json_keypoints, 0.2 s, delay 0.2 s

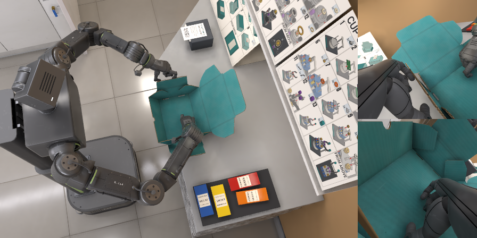R 526 -50 1, 1 -1 -100, 3 100 -1, 31, tips 13 10 91, 13 70 91, 5 37 62, -8 33 56, -18 33 50. L 489 146 126, 12 -33 -94, -97 16 -18, 32, tips 14 -9 91, 13 -70 91, 5 -37 63, -8 -34 56, -18 -33 50. Base. Camera 395 -561 1534, 7 34 -94, 97 -23 -1
{"right": {"points": [523.9, -47.9, 120.8, 525.0, -75.1, 1.2, 526.4, -23.9, 0.5], "thumb": [13.2, 9.7, 90.7], "index": [12.7, 70.2, 90.8], "middle": [5.1, 36.8, 62.3], "ring": [-8.4, 33.5, 55.6], "little": [-18.3, 32.8, 50.4]}, "left": {"points": [473.7, 185.2, 238.6, 463.3, 149.8, 121.5, 513.8, 141.7, 131.1], "thumb": [14.3, -8.8, 91.3], "index": [12.6, -70.2, 91.3], "middle": [5.3, -36.7, 62.8], "ring": [-8.3, -33.6, 55.7], "little": [-18.0, -32.8, 50.5]}, "base": [0.0, 0.0, 0.000]}

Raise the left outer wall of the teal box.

{"right": {"points": [523.8, -47.4, 105.2, 523.8, -79.6, -13.6, 525.3, -25.5, -15.9], "thumb": [14.7, 9.0, 90.9], "index": [11.8, 73.6, 96.1], "middle": [4.9, 36.8, 62.6], "ring": [-8.5, 33.6, 55.9], "little": [-18.1, 32.9, 50.5]}, "left": {"points": [451.0, 165.3, 278.0, 444.4, 145.6, 157.0, 489.1, 122.2, 169.5], "thumb": [12.8, -8.8, 91.3], "index": [12.5, -70.2, 91.3], "middle": [5.2, -36.7, 62.8], "ring": [-8.3, -33.7, 55.7], "little": [-17.6, -32.8, 50.8]}, "base": [0.0, 0.1, 0.000]}
